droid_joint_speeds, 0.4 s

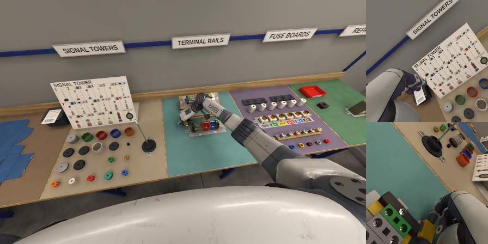R joints 47 15 -50 45 84 -71 -96, 596 -98 6, 8 5 -100, -22 98 3, 13, tips 17 27 106, 17 66 108, 6 43 69, -10 40 61, -21 40 56. L joints -44 83 90 108 92 -99 12, 378 506 522, 0 0 -100, -100 0 0, 96, tips 15 12 123, 21 -106 124, 4 -106 125, -13 -107 122, -28 -104 102. Torso joints 821. Base. Head -9 54. Camera 122 -11 702, 58 -9 -81, -15 -99 0

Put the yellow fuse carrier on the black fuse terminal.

[-0.05, 0.43, -0.02, 0.93, 0.07, -0.27, 0.45, 1.00, 0.000, 0.000, 0.000, 0.000, 0.000, 0.000, 0.000, 0.000, -0.008, 0.000, 0.000, -0.008, -0.001, 0.003, -0.006, 0.00, 0.00, 0.00, 0.01, 0.00, 0.00, 0.00, 0.00, 0.000, 0.000, 0.000, 0.000, 0.000, 0.000, 0.000, 0.000, 0.000, 0.000, 0.000, 0.000, 0.000, 0.000, 0.000, 0.002, 0.000, 0.000, 0.000, 0.00, 0.00]
